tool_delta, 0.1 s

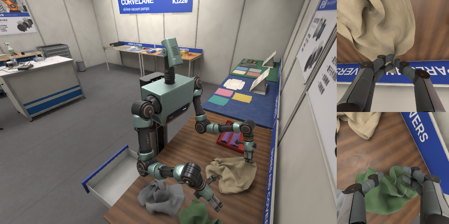R 204 764 370, 50 86 -7, 45 -33 -83, 40, tips 0 -29 146, 12 28 147, -12 28 146. L 506 785 632, 20 94 -27, 68 6 73, 0, tips 0 11 146, 12 -6 147, -12 -5 147. Base. Camera 1716, -1 55 84, 100 2 0

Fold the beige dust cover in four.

R497496498501505505499t500500500i500500500m500500500 L497496478507491499500t500471483i500523488m500520489 B500500500
